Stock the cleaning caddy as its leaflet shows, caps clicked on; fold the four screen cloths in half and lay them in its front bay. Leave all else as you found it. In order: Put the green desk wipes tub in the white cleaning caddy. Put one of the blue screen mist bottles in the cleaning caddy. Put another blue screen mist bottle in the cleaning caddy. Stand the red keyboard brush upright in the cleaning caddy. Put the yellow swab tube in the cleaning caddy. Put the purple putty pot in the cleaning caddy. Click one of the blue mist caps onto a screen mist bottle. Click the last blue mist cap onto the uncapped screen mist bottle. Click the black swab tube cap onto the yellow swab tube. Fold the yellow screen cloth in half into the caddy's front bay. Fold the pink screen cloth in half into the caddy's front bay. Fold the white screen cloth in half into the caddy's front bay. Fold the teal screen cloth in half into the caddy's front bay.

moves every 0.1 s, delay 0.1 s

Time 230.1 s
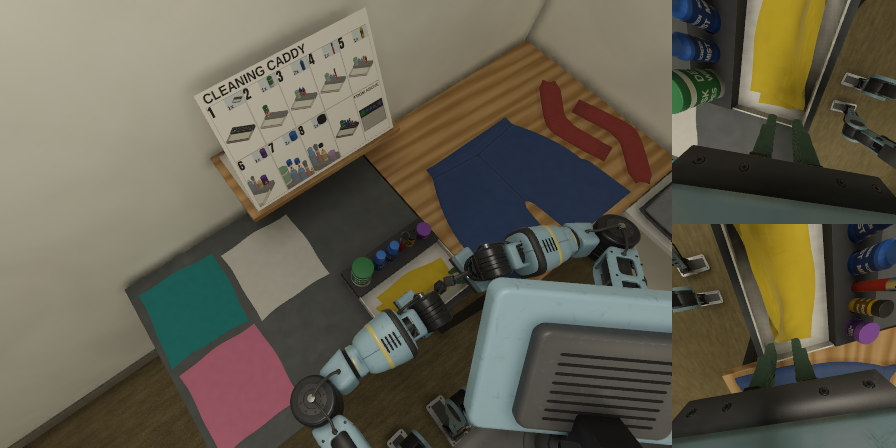C566 R585773331490599514440483579025e666723339 L547773302490599514561517423022e491723248

R501504506499500498500 L499502505501487498500
R502505508499500497504 L499502505501484497503
R503506508498501497500 L499502506502483496500
R502505508498501497505 L499503506502482496503
R502505508498500497500 L499503506502482497500
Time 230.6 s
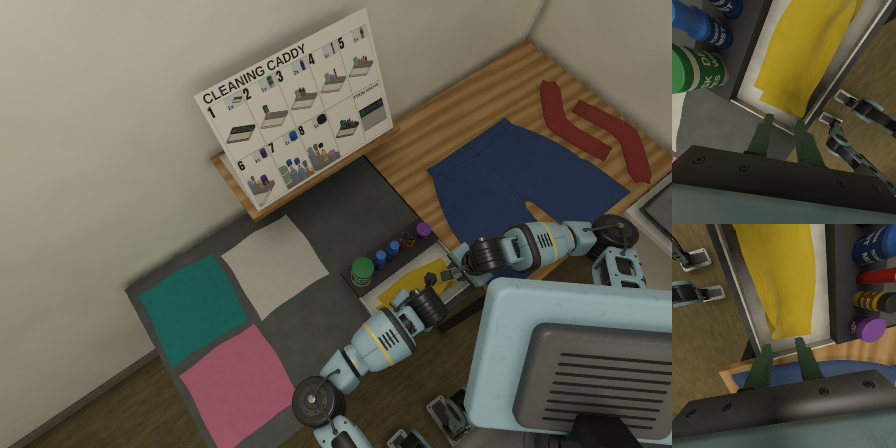C566 R586776335495599511440489579037e665723339 L546774305492599513582514444033e492727248

R502505508498500497504 L499502506502483497504
R502505508498500497500 L498502506502483496500
R502505508498500497504 L498502506502483496503
R502506508499500497500 L498502506502482496500
R502506508499500496505 L499502506502482496503
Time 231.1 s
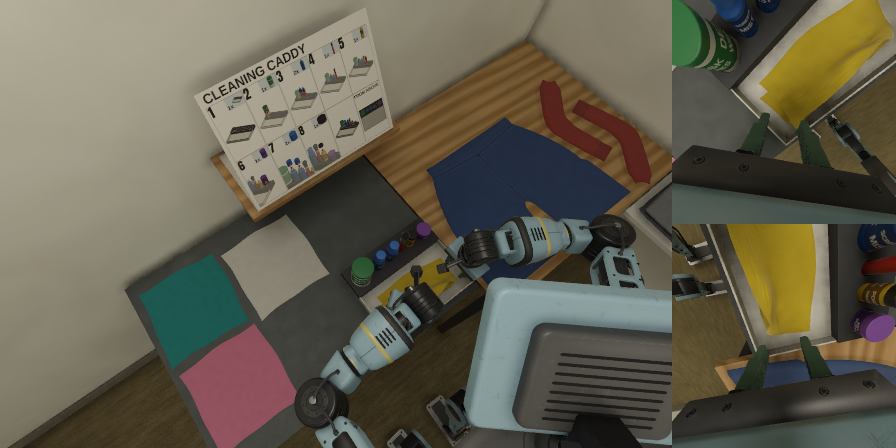C566 R587779339501600507440495580045e663724340 L545775308494599515596510474040e493730247

R502506507498500496500 L499503506502483496500
R502506507498500497500 L499503506502483497504e502503500
R501507506499500498500 L499503505501483497500
R501508506 L499503506501482496503
R500509506 L499503506502482496500
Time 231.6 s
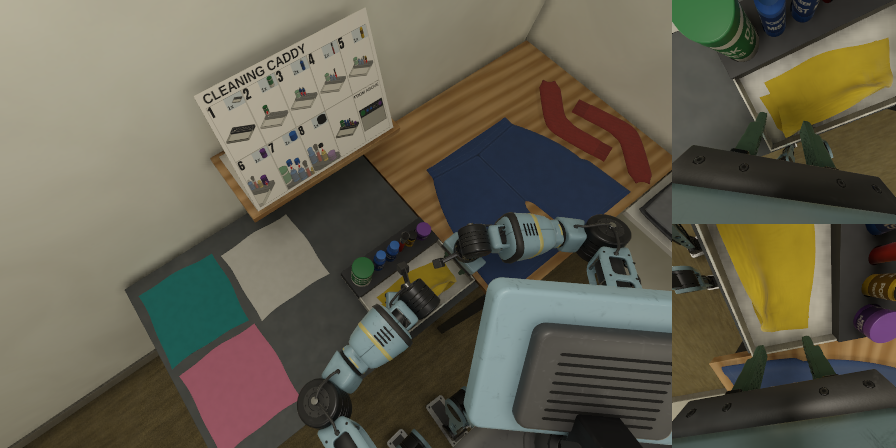C566 R588782343506600505440500580050e662725340 L545777312496599515600503507050e495733247

R500509505 L498504508502483497500
R500509504 L497508511501483499500
R500509504 L496511515500482500500
R500510503 L496513517500482500500
R500510502 L496514518501482500500
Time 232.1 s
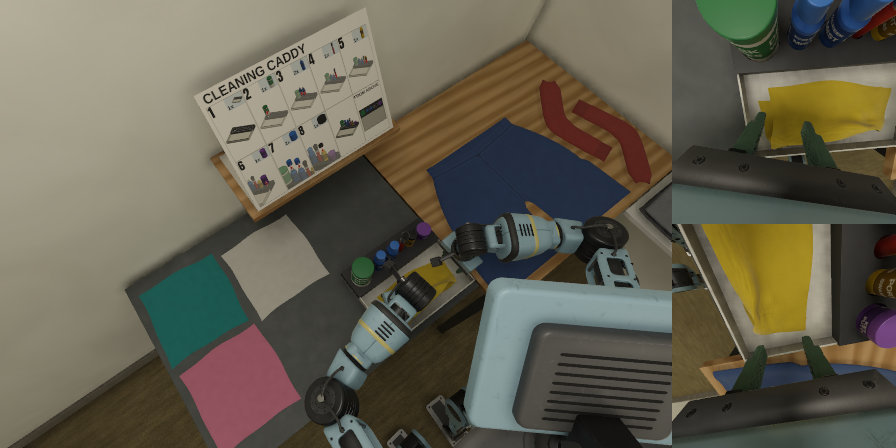C566 R588787345506600505440500580050e661727339 L543782318493599515592500539050e500736249

R500510502 L496515516501482500500
R499509501 L496515514500483500500
R499509500 L497517511500489500500
R500508500 L497519509500495500500
R500506500 L498517505
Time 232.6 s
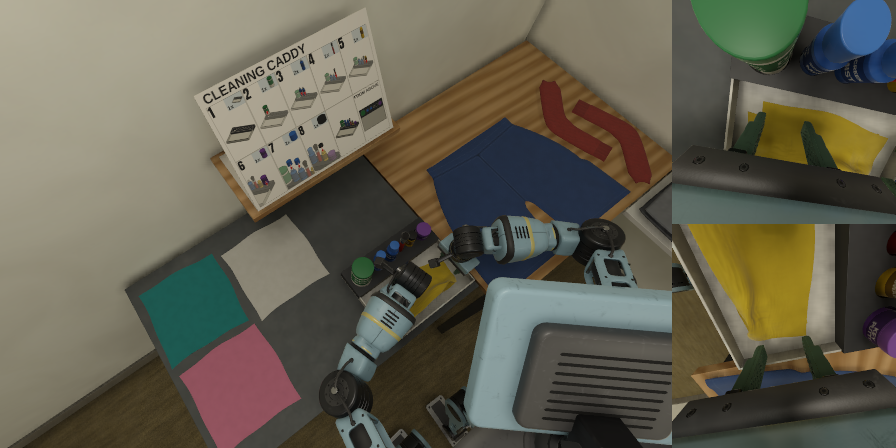C566 R587792345506600505440500580050e661729339 L541790325490599513580500560050e507739251

R500504500 L498513502
L499507501501500500500
L500502500e498498500
hold
hold
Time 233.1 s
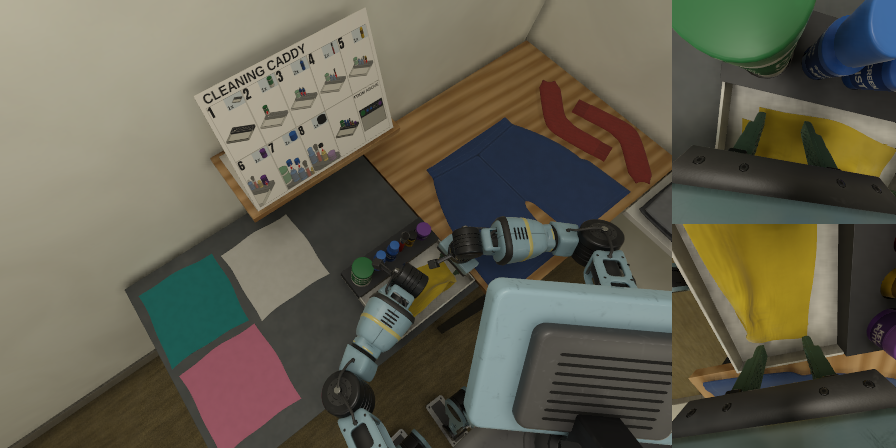C566 R587793345506600505440500580050e661729339 L541794326490598514580500560050e507740251

R500503500 L500503500
R500505500 L500505500
R499508499 L501507500
R499509499499500500500 L501507501
R500509499 L501508501
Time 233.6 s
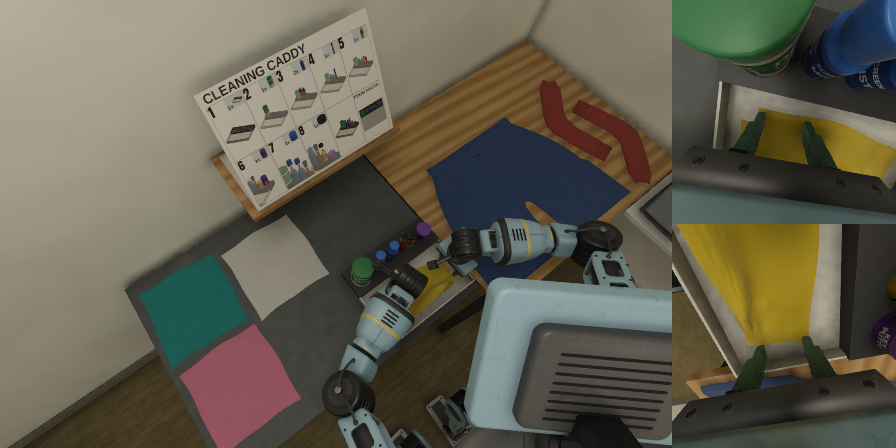C566 R587797345506600504440500580050e660730338 L541797326490599514580500560050e508741251

R500507499e500499501 L501507500
R500506499 L501505500
R500504500 L500503500
hold
L500501500
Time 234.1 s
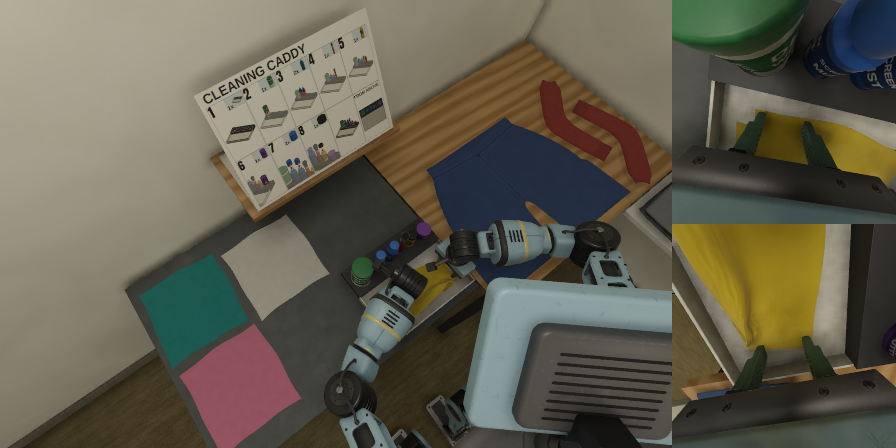C566 R587799345506600504440501580050e660731338 L541799326490598514580500560050e508742251

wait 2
R500501500
L500501500
R500502500 L500503500
R500503500 L500504501
L499504501
hold
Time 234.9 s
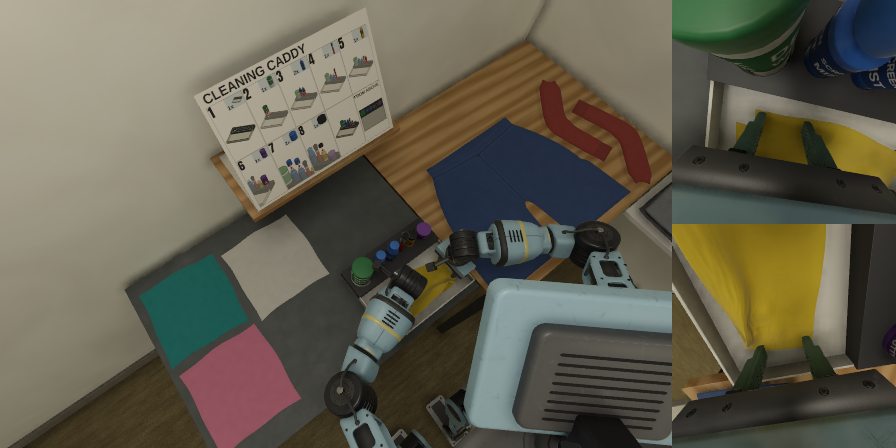C566 R587799345506600504440501580050e660731338 L541799326490598514580500560050e509742251

L499504500
hold
R500503500 L500503500
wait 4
R500503500500500500500
hold
hold
R500503500500500500500 L499504500
hold
L499503500
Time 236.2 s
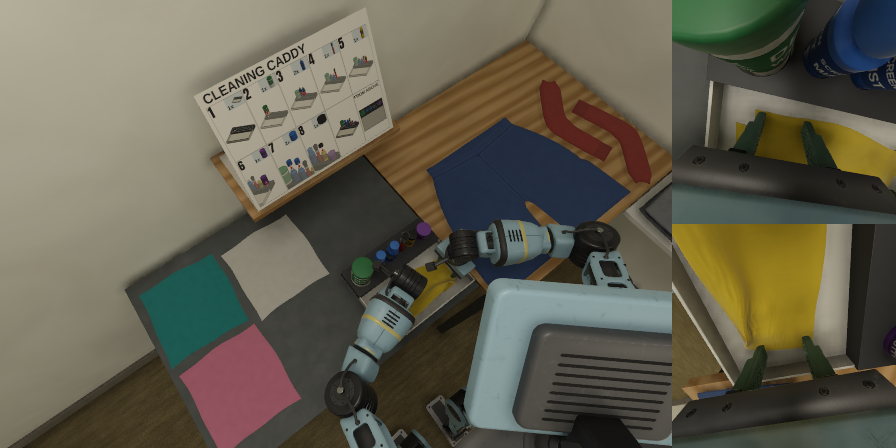C566 R587799345506600503440502580050e660731338 L541799326490598514580500560050e509742251

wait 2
R501503500500500500500
hold
R500503500499501499500 L499504500499499501500
hold
R500503500500500500500 L499503500
L499503500500500500500
hold
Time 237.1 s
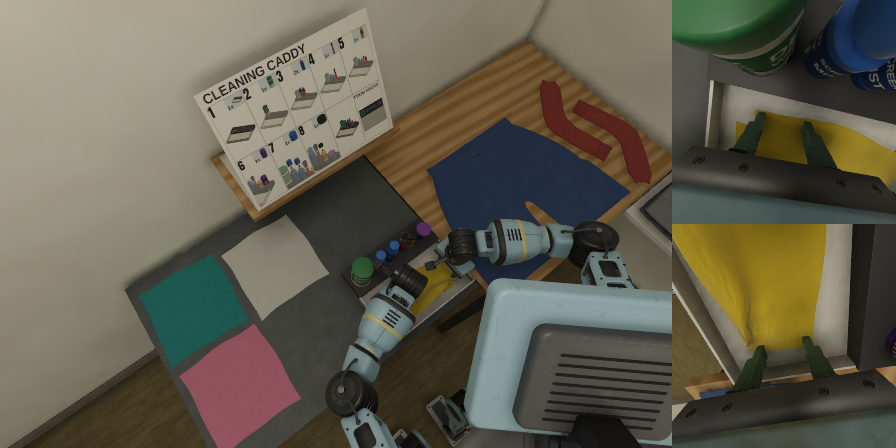C566 R587799345507600502440503580050e659731338 L541799326489599513580501560050e509742251

hold
R500503500500500500494 L500504500500500500493
L501504501
R500503501500500500495 L501503501499500501493
L501504502
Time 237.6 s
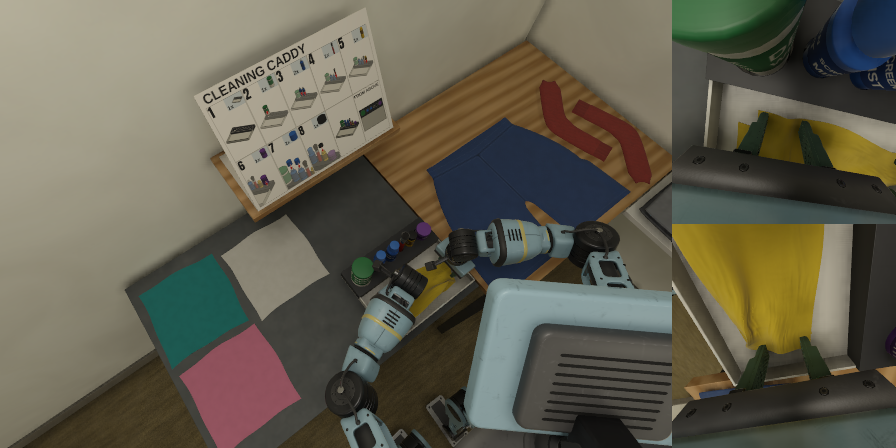C566 R587799345507600502440503580040e659731338 L542799326490598514580500560039e509742251

R501503501500500500494 L501504502500500500496
L502504501
R500503501501500500495 L501503501500500500495
L502504502
R500504501501500500495 L502504502499500500495
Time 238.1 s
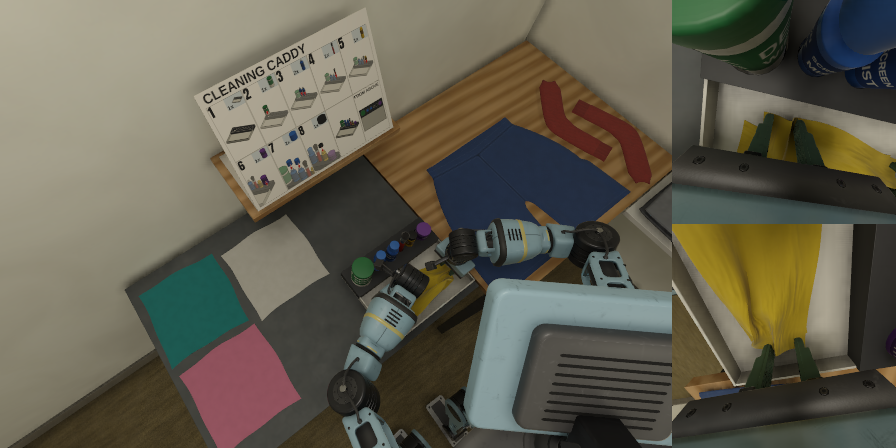C566 R587799345507600502440503580029e659731338 L542799327489598514580500560029e510742252

L502504502
R500503501500500500494 L502503501500500500495
L502504501
R500503501500500500495 L502504501499499500495
L502504502
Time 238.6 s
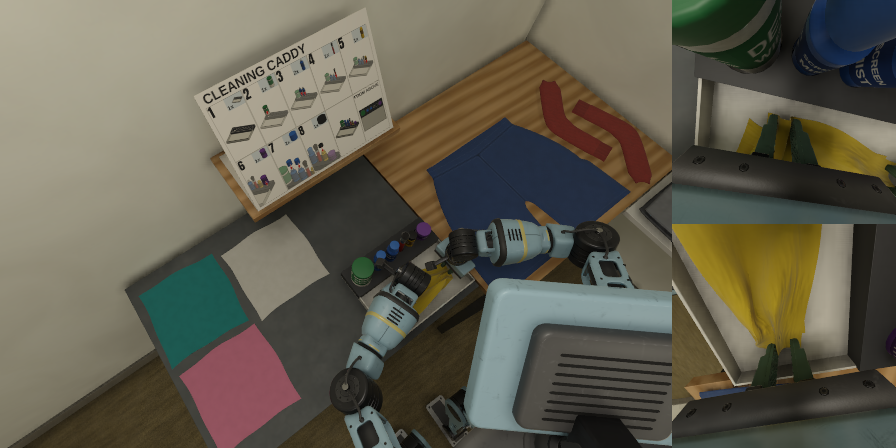C566 R587799345507600501440503580014e659731338 L544799328489598514580500560015e512742253

R500503501501500500496 L502504502500500500495
L502504502
R500504501500500500496 L502504501500500500494
L502503501
R501503500500500500495 L502503502499500500494
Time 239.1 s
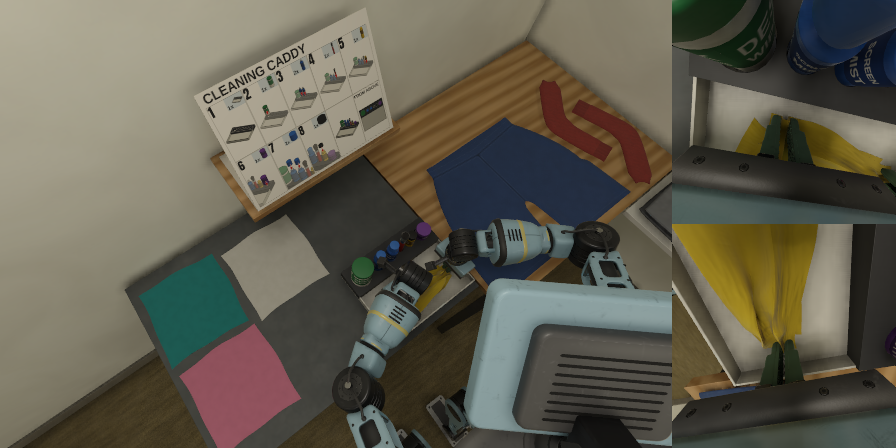C566 R587799345507600501440503580004e659731338 L545799328489598514580500560011e513741253

L502504502499500500494
L502504501500500500495
hold
hold
R501504501
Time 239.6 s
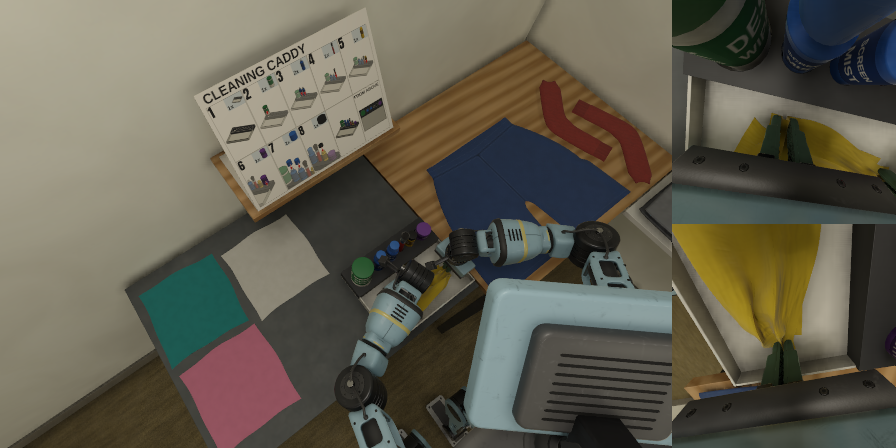C566 R587799345506600501440503580002e660731338 L545799329489598514580500560011e514741254

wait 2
R500501500 L500501500
R500499500501500499500 L501498499
R500495499 L501494498
R500490499501499500500 L501490498
R499488499 L502489498
R499489498 L502489498
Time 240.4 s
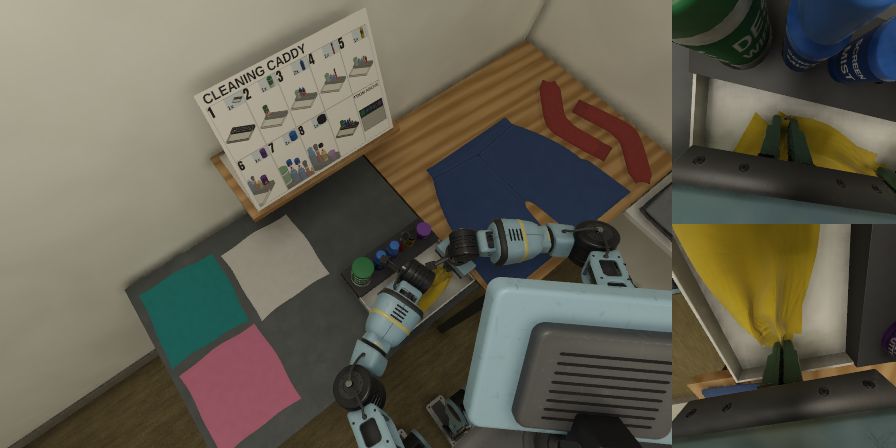C566 R587796344507600503440502580002e660730339 L546796328489599514580500560011e513740254

R500490498501500500500 L502490498
R499490499 L502490498
R499491499 L502491498
R499492499 L501492499
R500494499501500501500 L501494499
